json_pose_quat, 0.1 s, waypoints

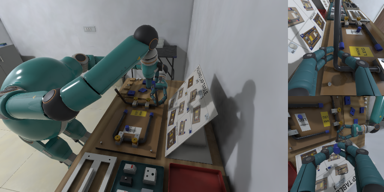R 616 -33 272, 1 50 -87, 14 86 49, 9, tips 0 -14 145, 12 12 146, -12 13 146. L 625 105 72, -3 -87 -50, -100 3 0, 7, tips 0 12 145, 12 -13 146, -12 -13 146. Base. Camera 694 -573 563, -18 82 -55, 98 19 -4
{"right": {"position": [0.616, -0.033, 0.272], "rotation": [0.012, -0.070, -0.964, -0.256], "gripper": 0.009, "thumb": [0.000, -0.014, 0.145], "index": [0.012, 0.012, 0.146], "middle": [-0.012, 0.013, 0.146]}, "left": {"position": [0.625, 0.105, 0.072], "rotation": [0.362, 0.602, -0.621, 0.347], "gripper": 0.007, "thumb": [0.000, 0.012, 0.145], "index": [0.012, -0.013, 0.146], "middle": [-0.012, -0.013, 0.146]}, "base": [0.000, 0.000, 0.000]}

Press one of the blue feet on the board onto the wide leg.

{"right": {"position": [0.620, -0.025, 0.266], "rotation": [-0.003, -0.011, -0.962, -0.273], "gripper": 0.000, "thumb": [0.000, 0.008, 0.134], "index": [0.012, -0.005, 0.138], "middle": [-0.012, -0.004, 0.139]}, "left": {"position": [0.626, 0.106, 0.071], "rotation": [0.358, 0.602, -0.624, 0.347], "gripper": 0.000, "thumb": [0.000, -0.011, 0.133], "index": [0.012, 0.003, 0.139], "middle": [-0.012, 0.004, 0.139]}}
